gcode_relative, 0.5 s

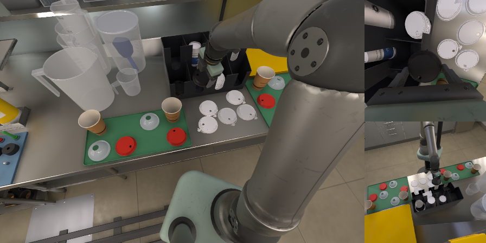R 504 259 187, 22 19 -96, -67 -68 -29, 87. Base. Head 20 60. Camera -5 173 672, 47 17 -87, 35 -94 0

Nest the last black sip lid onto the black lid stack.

G91 G1 X-9.9 Y99.3 Z2.5 A2.0 B-0.7 C-11.7 S81.6
